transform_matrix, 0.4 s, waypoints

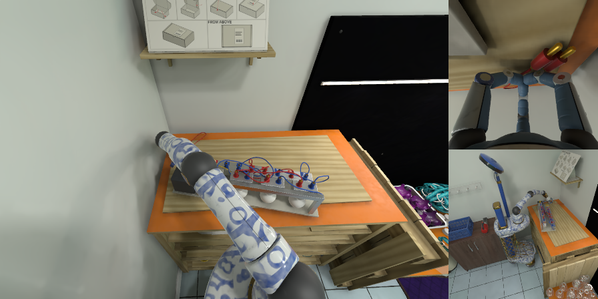R 713 332 886, 55 -13 -83, 61 74 29, 0, tips 0 -7 133, 7 4 133, -7 4 134. Base. Head -3 46. Camera 21 147 1597, 70 -4 -72, -5 -100 0
matrix: -0.572 0.610 0.548 0.713 0.663 0.737 -0.129 0.332 -0.482 0.289 -0.827 0.886; gripper: 0.000; thumb: 0.000 -0.007 0.133; index: 0.007 0.004 0.133; middle: -0.007 0.004 0.134
base: 0.000 0.000 0.000
head: -0.052 0.800

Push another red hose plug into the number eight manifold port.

matrix: -0.572 0.610 0.548 0.713 0.663 0.738 -0.129 0.331 -0.483 0.289 -0.826 0.890; thumb: 0.000 -0.001 0.133; index: 0.000 0.000 0.132; middle: 0.000 0.000 0.132
head: -0.052 0.801
